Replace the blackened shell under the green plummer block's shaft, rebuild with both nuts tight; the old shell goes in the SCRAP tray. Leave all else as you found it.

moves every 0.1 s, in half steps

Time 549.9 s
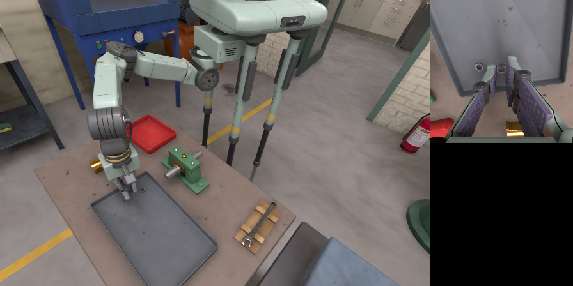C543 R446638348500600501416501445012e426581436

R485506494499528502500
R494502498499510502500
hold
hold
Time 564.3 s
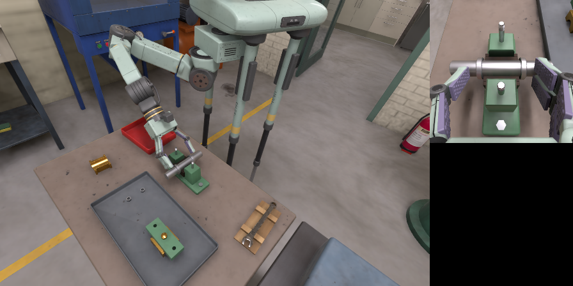C543 R481634378556565449432500427088e409586492

hold
hold
hold
hold
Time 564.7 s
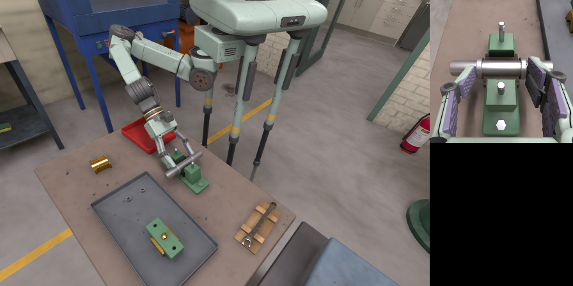C543 R481633378556565449432500427071e409586492

hold
hold
hold
hold
hold
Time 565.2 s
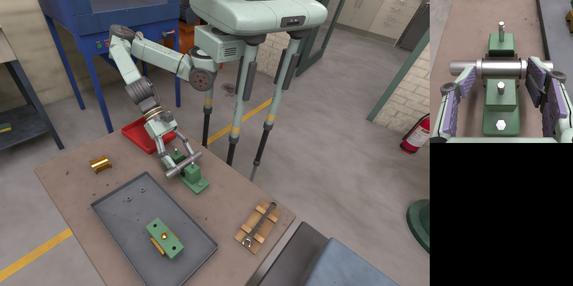C543 R481633378556565449432500427071e409586492

R500476500
R498450499
R496422495
R491414488
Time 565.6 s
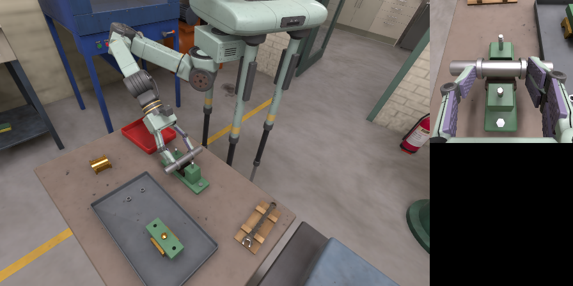C543 R481628378555566449432501427071e410583492

R478434462
R464464434498502499500
R451504414
R444528407
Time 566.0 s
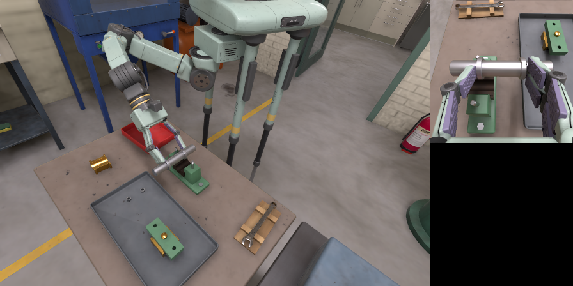C543 R475617369555566449432501427071e410583483

R444542404497502498500
R444544404497504498500
R446542408e503538425
R450536416
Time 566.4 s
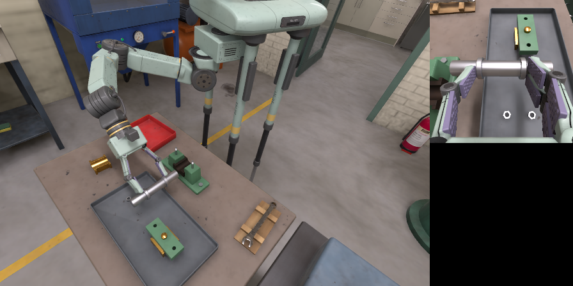C543 R462627347555565448431502428071e409592467

R460528433497502500500
R472520454
R487506478
hold
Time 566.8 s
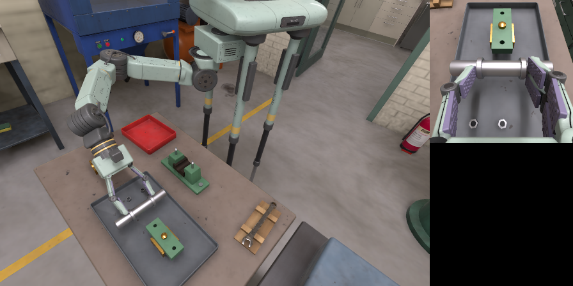C543 R456633336555565448430501428071e411597458

hold
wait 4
R500494503
hold
hold
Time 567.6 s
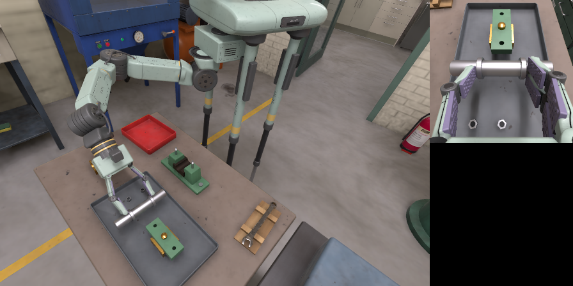C543 R456632336554565448430501428071e411597458

R499494502
hold
R500504500
R500522500
R502532501497500498500
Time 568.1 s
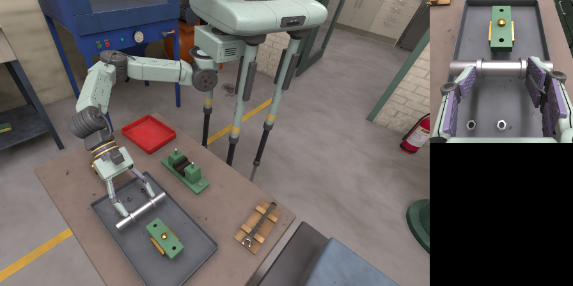C543 R456636336554565448430501428071e410598458

R500530503
R499520502
R499514502
R499508502
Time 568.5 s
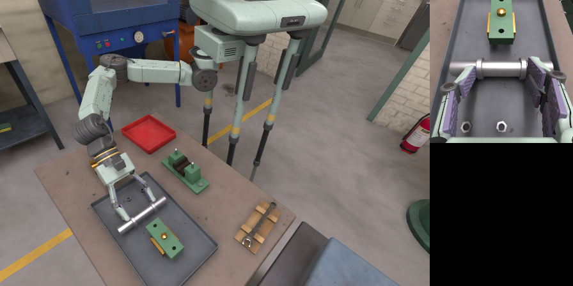C543 R456641336555565447430500428071e410601458

hold
R500500500500502500515
hold
R502500501500500500500
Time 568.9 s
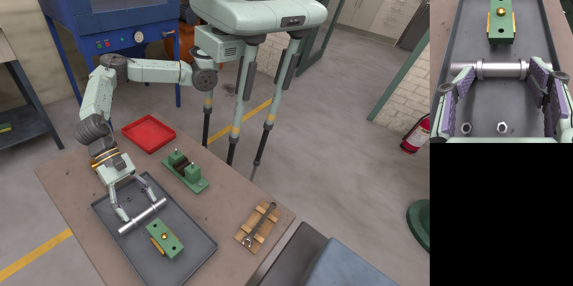C543 R457641336554565446430500429079e410601458

hold
hold
hold
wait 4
R498502499
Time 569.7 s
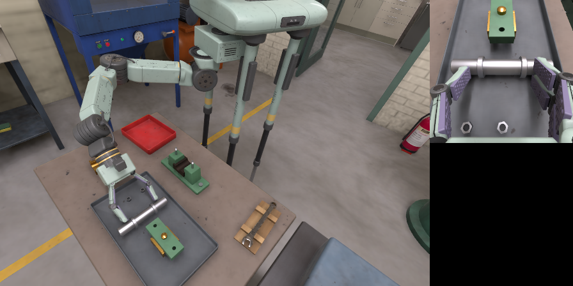C543 R457641336555565447430500429086e410601458

hold
hold
hold
R502476501
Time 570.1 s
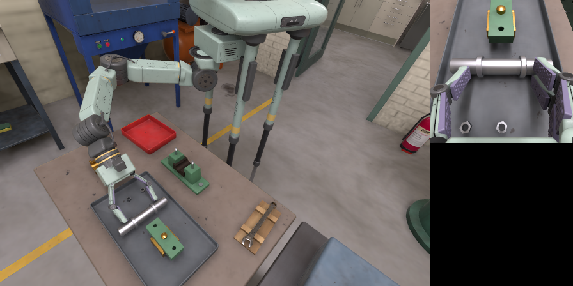C543 R456641336555565447430500429086e410602458

R504452505500500500482
R518438523502500501500
R536444546
R555456570503498502500
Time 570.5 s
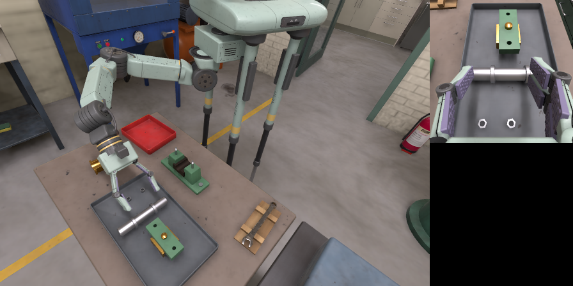C543 R460631341554565447430500429073e410594462

R566468586e501444563
R571474592503498502500e504442565
R572476591503498502500e507450562
R572478588503496502500e504468555
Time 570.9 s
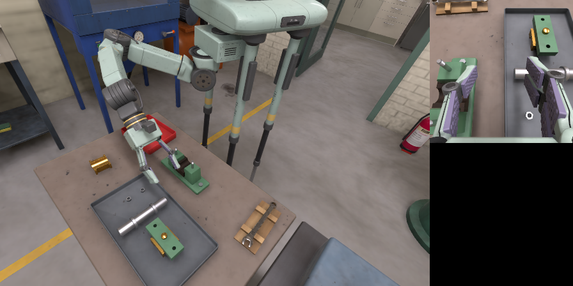C543 R474625359553567449430500428068e411583475

R566480583503496502500e502486548
R550482564e501492536
R535488543502498501500e499500522
R519494521e497508508
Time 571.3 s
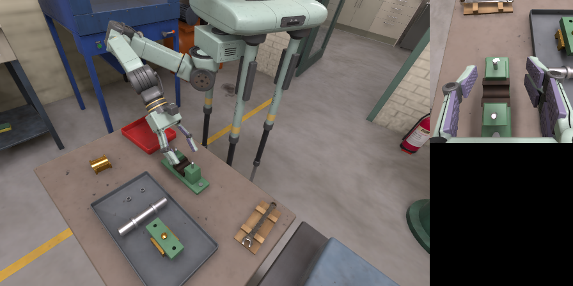C543 R484621372552569450431500428068e411580483

hold
hold
hold
R500522500
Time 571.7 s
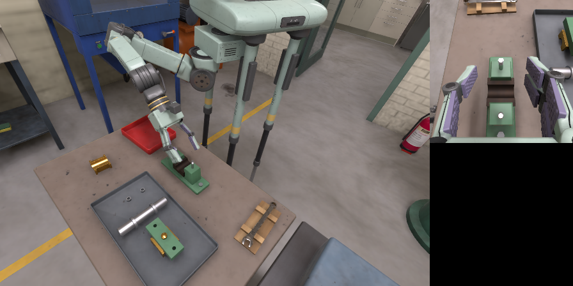C543 R486621373553569451431500427068e411581483

R500546500
R502558501
R500558503
R499546502
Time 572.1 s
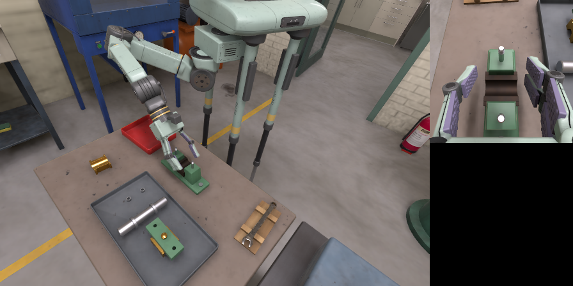C543 R486632373553569451432500427068e410584483

R500532500
R500516500
hold
R500500500
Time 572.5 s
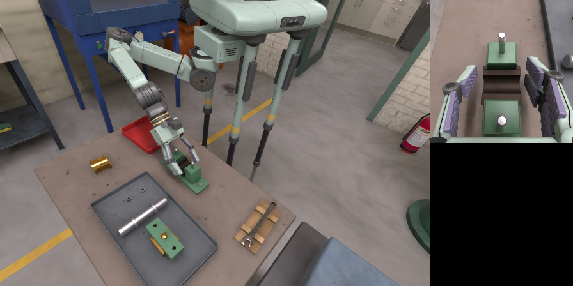C543 R486636374553569451432500427068e409585482

R500500500500500500476
hold
hold
hold
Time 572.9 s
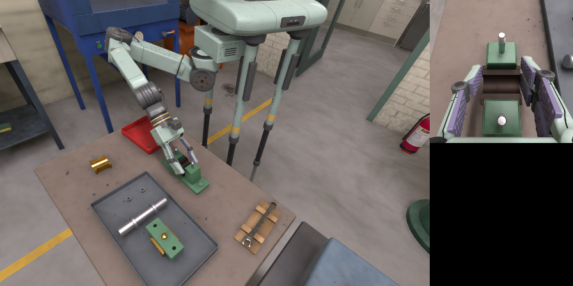C543 R486636374553569451432500427053e409585482

hold
R500500500
hold
hold
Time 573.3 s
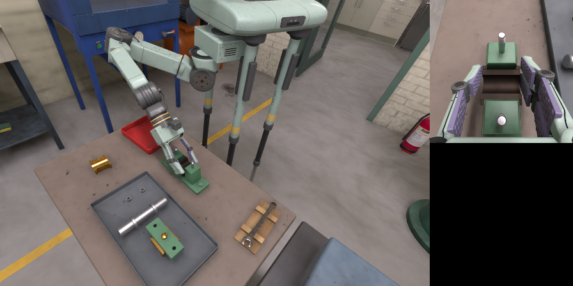C543 R486636374553569451432500427053e409585482

hold
hold
R500476500
R500452500
R500428500
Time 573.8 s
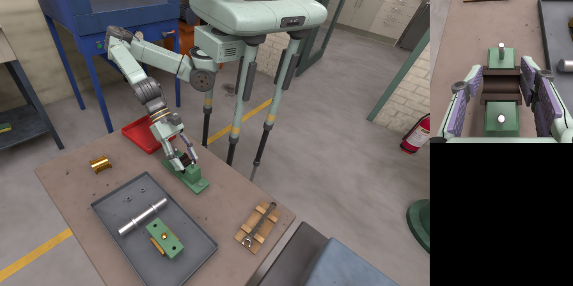C543 R486632373553569451432500427053e410584483

R497418500500500500500
R491416508
R480422520500504500500
R461450543500508500500
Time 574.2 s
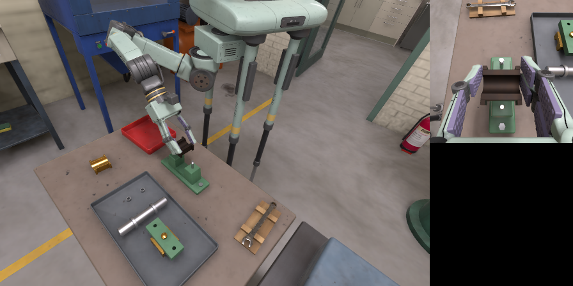C543 R483614376552570450430500428052e411580486

R444484563498510499500
R434518576500512497500
R431536581501512498500
R430546582500512500500e519548616
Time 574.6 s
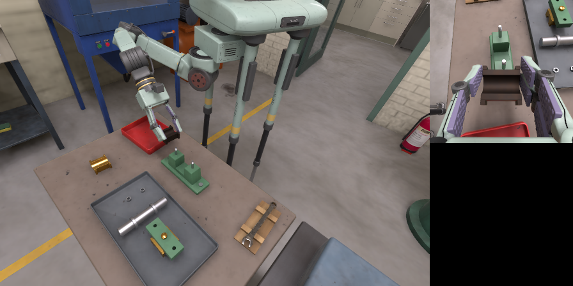C543 R470618392548569445424501435052e412587508

R431546581500512500500
R430546582502514501500
R431546581503514500500
R433544577500512500500
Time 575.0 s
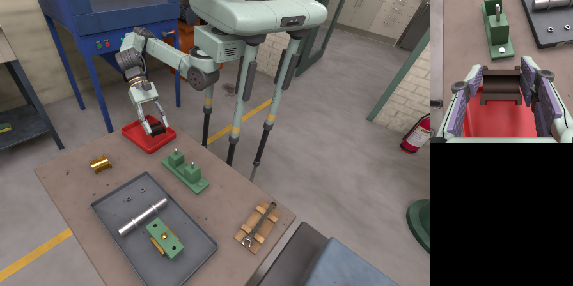C543 R455627409542569441418501443052e419598531

R438540571500510500500
R452530554502508501500
R467522538503506500500
R483512520
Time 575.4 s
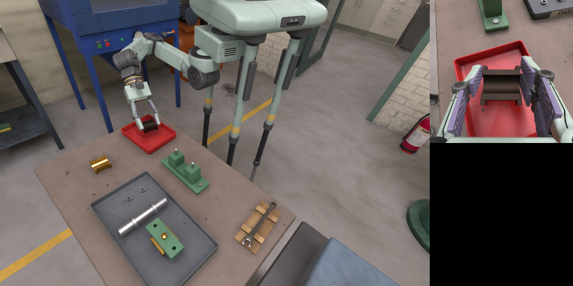C543 R446633419539569439415501447052e428608545

R492504507
hold
hold
R500516500
R500534500499500502500
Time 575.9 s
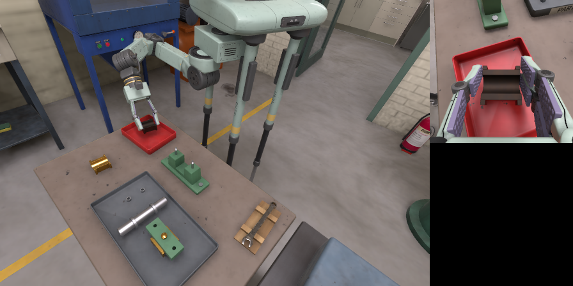C543 R446635420539569439415501447052e428609545

R500536500
R499528502
R499522502
R500516500
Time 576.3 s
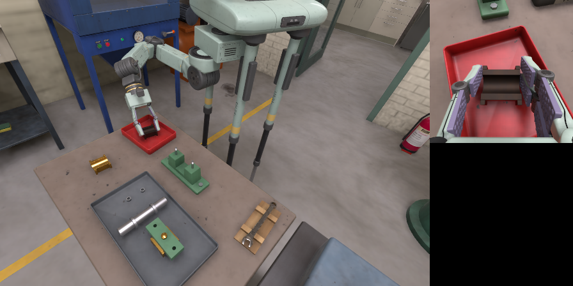C543 R446642420539569439415500447052e429612546

R500508500
R500502500500500500515
hold
hold
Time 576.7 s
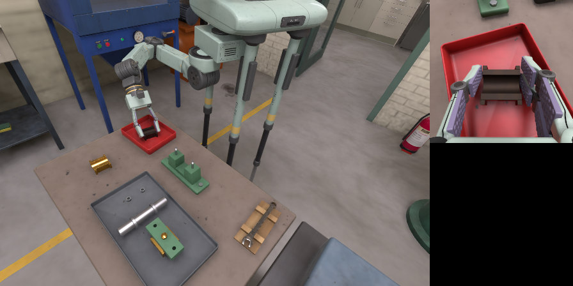C543 R446643419539569439415500447057e429612546

hold
hold
hold
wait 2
R502480501
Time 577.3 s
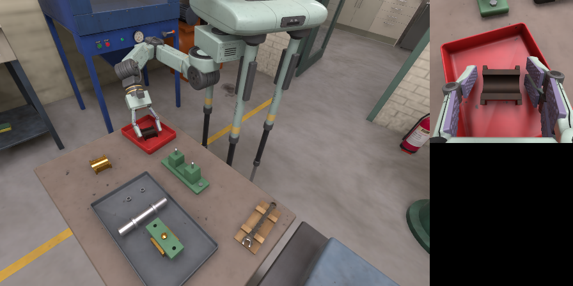C543 R446643419539569439415500447068e429613546

R500458497500500500504
R489444484
R475446467500496500500e468466459
R455466442500494500500
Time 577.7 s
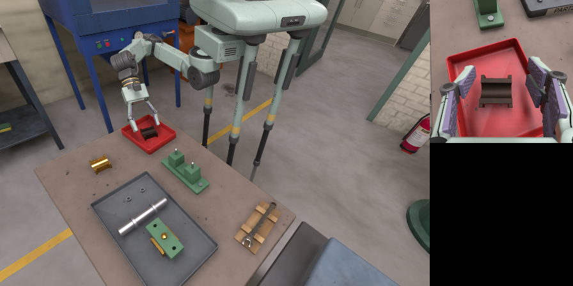C543 R445634418538569439415500447072e426607542

R443488423500492500500
R435500413500492500500
R435502413500492500500
R434500411499492502500
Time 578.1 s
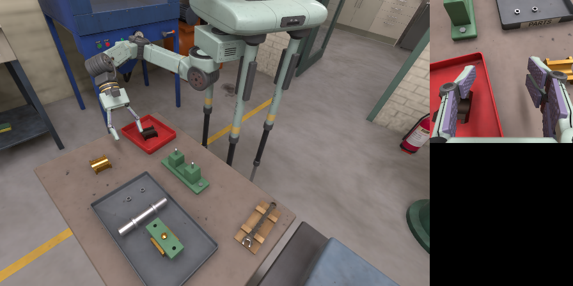C543 R431631400543569442419501441072e414606524

R434502411499492502500
R437502417499494502500
R443502423500494500500
R455502442
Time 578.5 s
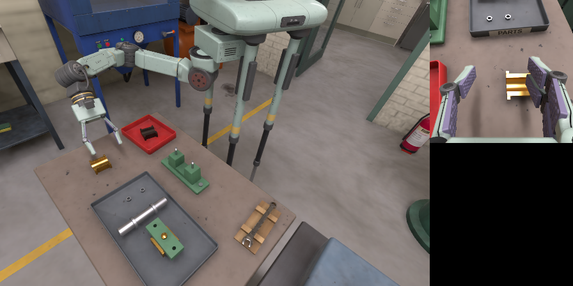C543 R418631383547569445423501436072e407607504

R470502460500498503500
R484500481
R495500494499500502500
hold
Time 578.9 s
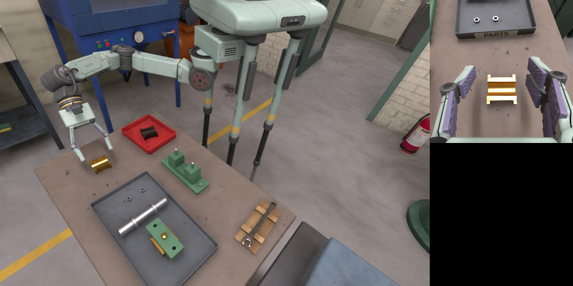C543 R414631377547570445424500435072e406607497

hold
R500520500
R500540497
R500548497
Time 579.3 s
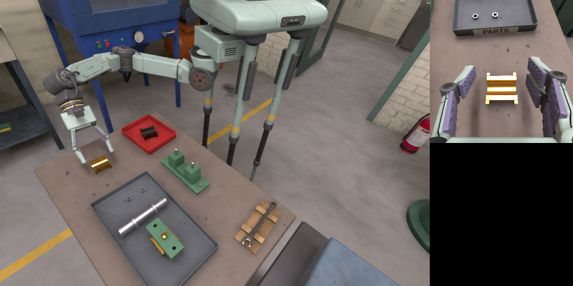C543 R414635377546569445424500435072e406609497

R501544498
R501538498e500512503
R500528500
R500514500
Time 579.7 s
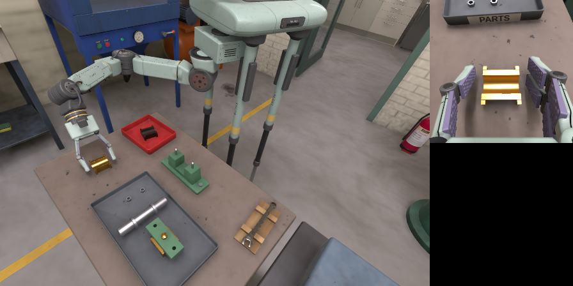C543 R414643377547569445424500435072e406612498

hold
hold
R500500500500500500472
hold
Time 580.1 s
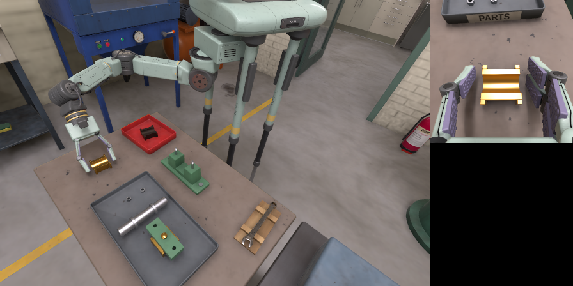C543 R414644377547569445424500435070e406612498

hold
hold
hold
hold
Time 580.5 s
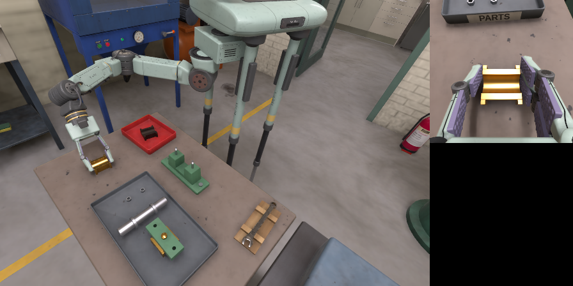C543 R415644377547569445424500435053e406612498

hold
hold
hold
hold
R507480500
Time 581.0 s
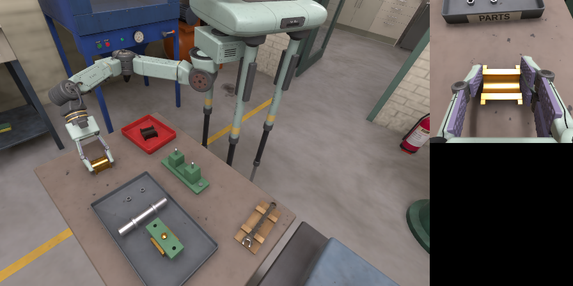C543 R415644377547569445424500435053e406612498

R520458500500498500500
R554444498
R585444496500496500500
R605444495500494500500
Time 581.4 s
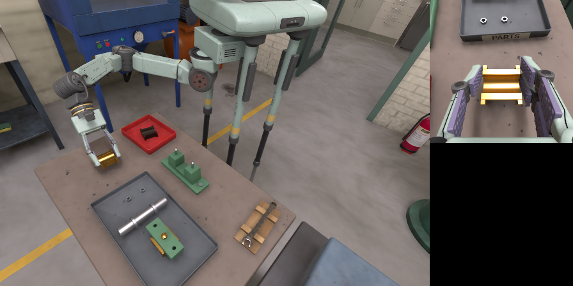C543 R424635376547570446425500434053e406607498

R607444497
R610444496500494500500
R607444497498494499500
R608446495498494499500
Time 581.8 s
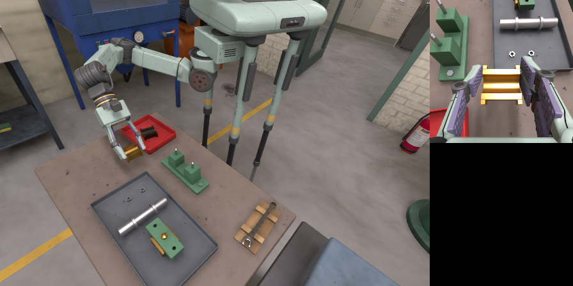C543 R447623375549570448427500432053e407598496

R608446495500494497500
R606446494e511440468
R608450495500496500500e513440465
R604468497500494500500e512450467
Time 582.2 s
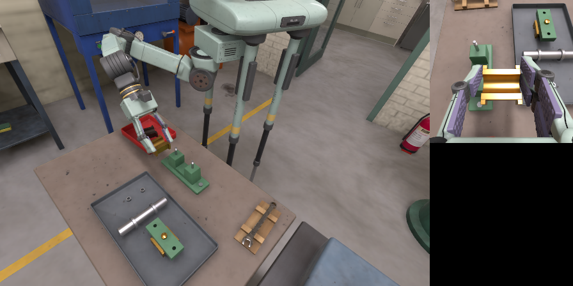C543 R469613374551570449429500429053e409586489

R598492498e512466464
R570528497498496499500e506484472
R544558498
R518564499
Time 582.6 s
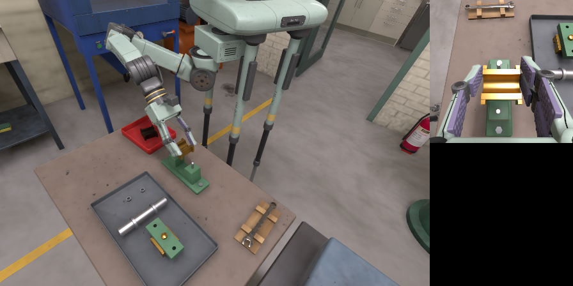C543 R485617373553569451432500427053e411581483

R504552501
R497528500
hold
hold
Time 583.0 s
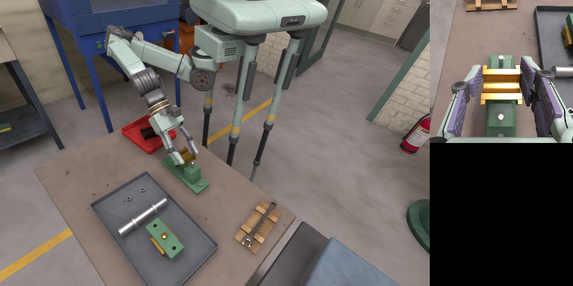C543 R486624373553569451432500427053e410583483

hold
hold
R499506502
R499514502
R499516502
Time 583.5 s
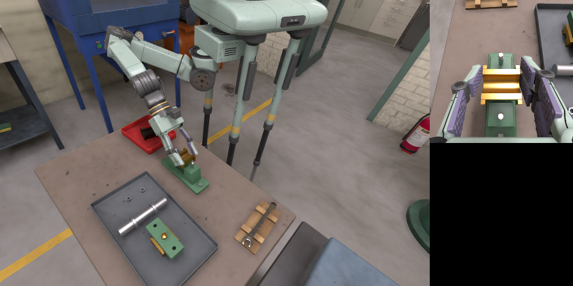C543 R486626373553569450431500427053e410584483

R500514500
hold
hold
hold
R499514502
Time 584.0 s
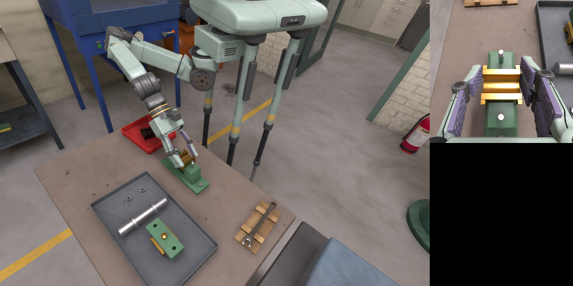C543 R486628373553569450431500427053e410584483

R499528502
R500534500
R500528500502500501500
R500524500
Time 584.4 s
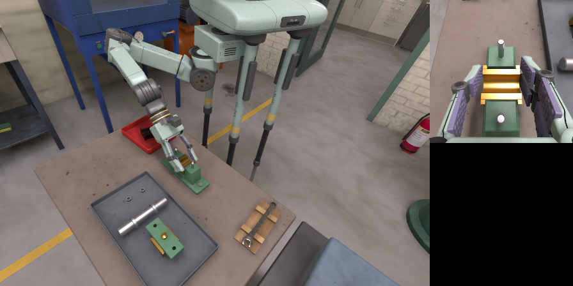C543 R486633373553569451431500427053e409586482

R500518500
hold
hold
hold
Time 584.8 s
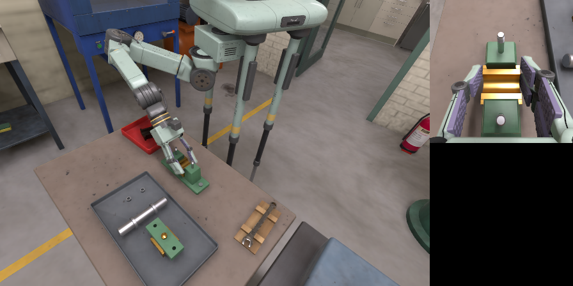C543 R486636373552569451431500427053e409586482

R500502500500500500515
hold
hold
hold
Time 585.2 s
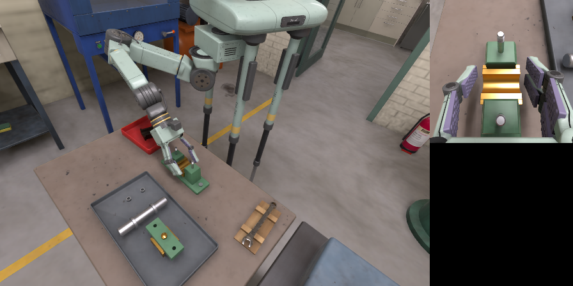C543 R486636373552569451431500427068e409587482

hold
hold
R500478500
R500454500
R497434498
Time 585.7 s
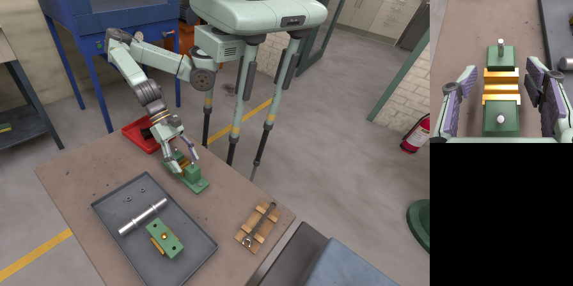C543 R486632373552569451431500427068e409585482

R493432490500500500520
R475448467498500499500
R454478441
R439500421498502496500
